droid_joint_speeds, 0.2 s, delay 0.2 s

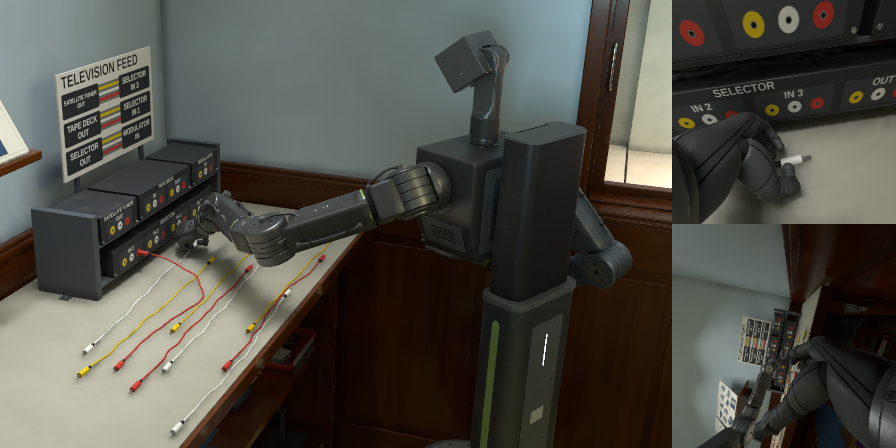R joints -49 10 7 126 131 -57 1, 245 -115 63, 2 86 50, 98 8 -18, 81, tips 13 -11 103, 18 89 104, 4 90 105, -10 90 102, -23 87 86. L joints 56 49 -61 74 41 -45 86, 686 343 8, 37 -40 -84, -73 -68 0, 10, tips 14 -23 90, 14 -56 92, 5 -36 62, -8 -33 55, -18 -33 50. Torso joints 631. Base. Camera -1117 1527 892, 68 -64 -36, -67 -74 3

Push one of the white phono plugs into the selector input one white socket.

[0.01, 0.00, -0.01, 0.00, -0.01, 0.01, 0.01, 0.00, 0.000, 0.000, 0.000, 0.000, 0.000, 0.000, 0.000, 0.000, 0.000, 0.000, 0.000, 0.000, 0.000, 0.000, 0.000, 0.00, -0.01, 0.00, -0.02, 0.01, 0.01, -0.01, 0.87, 0.000, 0.000, 0.000, 0.000, 0.000, 0.000, 0.000, 0.000, 0.000, 0.000, 0.000, 0.000, 0.000, 0.000, 0.000, 0.000, 0.000, 0.000, 0.00]
